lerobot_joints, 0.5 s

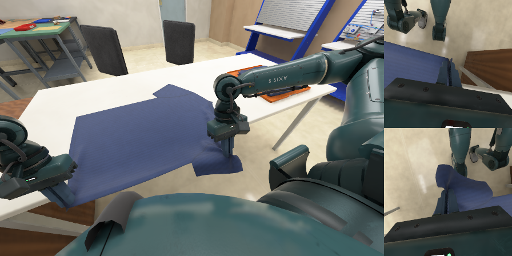R joints 114 64 -119 132 -68 86 -117, 262 -239 74, -35 1 -94, 1 100 0, 5. L joints 104 54 -112 117 -71 87 -121, 331 224 56, -33 1 -94, 0 100 1, 5. Torso joints 254. Base. Camera 102 -34 432, 62 -30 -72, -43 -90 0
{"right_j1.pos": 114.3, "right_j2.pos": 63.6, "right_j3.pos": -119.3, "right_j4.pos": 132.1, "right_j5.pos": -68.4, "right_j6.pos": 86.1, "right_j7.pos": -116.5, "right_grip.pos": 4, "left_j1.pos": 104.0, "left_j2.pos": 54.3, "left_j3.pos": -111.9, "left_j4.pos": 117.4, "left_j5.pos": -70.8, "left_j6.pos": 87.1, "left_j7.pos": -121.0, "left_grip.pos": 5, "t1.pos": 253.7, "forward.pos": 0.0, "left.pos": 0.0, "turn_left.pos": 0.0}

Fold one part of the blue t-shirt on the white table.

{"right_j1.pos": 116.6, "right_j2.pos": 57.8, "right_j3.pos": -117.5, "right_j4.pos": 120.5, "right_j5.pos": -57.0, "right_j6.pos": 93.4, "right_j7.pos": -122.4, "right_grip.pos": 0, "left_j1.pos": 103.6, "left_j2.pos": 50.2, "left_j3.pos": -110.3, "left_j4.pos": 107.6, "left_j5.pos": -62.9, "left_j6.pos": 93.6, "left_j7.pos": -126.3, "left_grip.pos": 6, "t1.pos": 253.3, "forward.pos": 0.0, "left.pos": 0.1, "turn_left.pos": 0.0}
